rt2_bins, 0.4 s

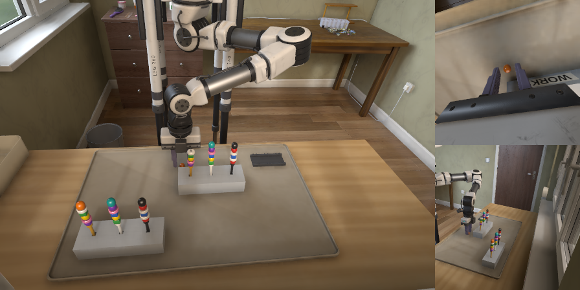R 585 -50 808, 0 0 -100, 0 100 0, 32. Base. Camera 1180 -34 1366, -76 12 -63, 11 99 5

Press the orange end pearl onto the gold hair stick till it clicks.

0 128 128 123 128 128 128 180 128 128 128
